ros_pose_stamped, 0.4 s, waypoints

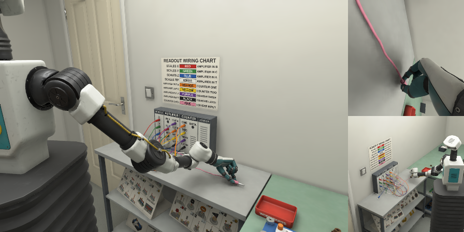R 371 -711 24, -39 -56 -73, 80 -59 2, 0, tips 13 37 124, 19 59 126, 6 44 67, -10 40 59, -21 40 54. Base. Camera -531 -563 595, 95 14 -28, 14 -99 -2
pose: {position: {x: 0.3708, y: -0.7107, z: 0.0237}, orientation: {x: 0.833, y: 0.415, z: -0.322, w: 0.175}}
gripper: {position: 0.0000}
thumb: {thumb_x: 0.0132, thumb_y: 0.0369, thumb_z: 0.1242}
index: {index_x: 0.0186, index_y: 0.0591, index_z: 0.1264}
middle: {middle_x: 0.0064, middle_y: 0.0440, middle_z: 0.0670}
ring: {ring_x: -0.0095, ring_y: 0.0400, ring_z: 0.0590}
little: {little_x: -0.0212, little_y: 0.0398, little_z: 0.0537}
base: {forward: 0.0000, left: 0.0000, turn_left: 0.000}

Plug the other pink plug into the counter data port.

pose: {position: {x: 0.4067, y: -0.6690, z: 0.1087}, orientation: {x: 0.790, y: 0.490, z: -0.307, w: 0.204}}
thumb: {thumb_x: 0.0170, thumb_y: 0.0469, thumb_z: 0.1209}
index: {index_x: 0.0177, index_y: 0.0474, index_z: 0.1219}
middle: {middle_x: 0.0064, middle_y: 0.0446, middle_z: 0.0634}
ring: {ring_x: -0.0100, ring_y: 0.0413, ring_z: 0.0567}
little: {little_x: -0.0214, little_y: 0.0414, little_z: 0.0512}
base: {forward: 0.0002, left: -0.0001, turn_left: 0.000}
